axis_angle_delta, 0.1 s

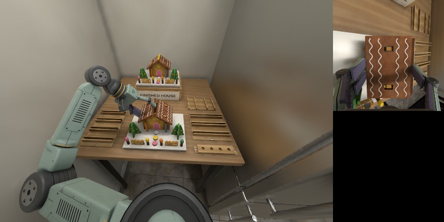R 653 102 129, 19 -57 -80, -4 -82 57, 92. Base. Head 0 43. Camera 239 0 503, 73 0 -68, 0 -100 0

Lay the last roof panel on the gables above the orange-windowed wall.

position: 0.0 -0.2 -0.2; gripper: 8.9
base: 0.0 0.0 0.0
